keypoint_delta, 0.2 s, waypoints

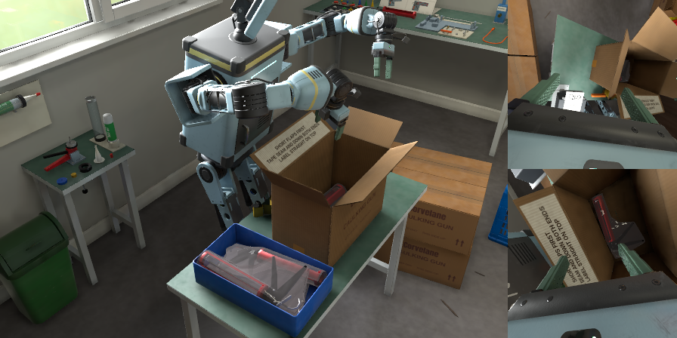R 224 858 1464, -5 94 33, 61 29 -74, 89. L 486 833 1824, -4 88 -48, -57 -41 -71, 110. Base. Camera 1293, -2 57 82, 100 3 0

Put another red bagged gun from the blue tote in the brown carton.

R468489481530507503505497483 L499500500 B500500500
